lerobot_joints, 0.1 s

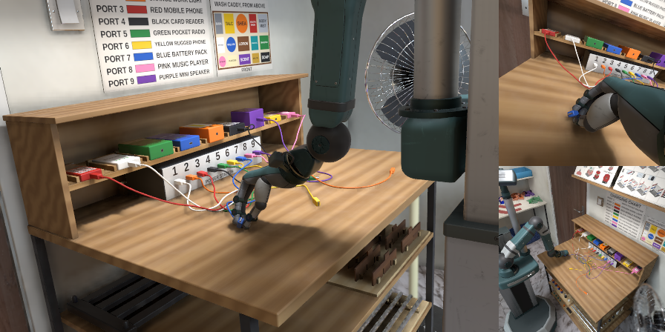R joints -96 52 120 -45 36, -30 538 799, -38 29 -88, 37 92 14, 2, tips 13 36 123, 24 54 125, 7 54 124. Torso joints 645. Base. Camera -647 7 1117, 75 61 -25, 61 -79 -8
{"j1.pos": -96.2, "j2.pos": 52.4, "j3.pos": 120.5, "j4.pos": -44.8, "j5.pos": 35.6, "grip.pos": 3, "thumb_x.pos": 12.6, "thumb_y.pos": 36.4, "thumb_z.pos": 123.3, "index_x.pos": 24.1, "index_y.pos": 54.2, "index_z.pos": 125.3, "middle_x.pos": 6.6, "middle_y.pos": 53.5, "middle_z.pos": 124.2, "t1.pos": 645.4, "forward.pos": 0.0, "left.pos": 0.0, "turn_left.pos": 0.0}

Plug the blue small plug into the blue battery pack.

{"j1.pos": -96.7, "j2.pos": 49.7, "j3.pos": 117.0, "j4.pos": -31.2, "j5.pos": 22.7, "grip.pos": 0, "thumb_x.pos": 16.2, "thumb_y.pos": 43.1, "thumb_z.pos": 121.6, "index_x.pos": 23.1, "index_y.pos": 49.7, "index_z.pos": 124.0, "middle_x.pos": 6.6, "middle_y.pos": 53.2, "middle_z.pos": 124.2, "t1.pos": 645.2, "forward.pos": 0.1, "left.pos": 0.0, "turn_left.pos": 0.0}
